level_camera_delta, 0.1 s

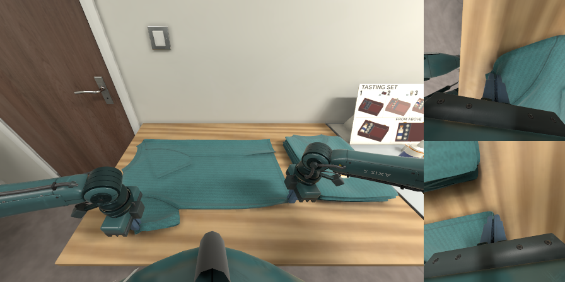R 281 501 279, 0 100 -2, 0 -2 -100, 3. L -228 485 187, -1 100 1, 0 -1 100, 4. Base. Head 0 40. Camera 526, 0 64 77, 100 0 0

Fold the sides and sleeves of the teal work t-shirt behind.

R500488504498500500497 L500474507502500500502 B500500500
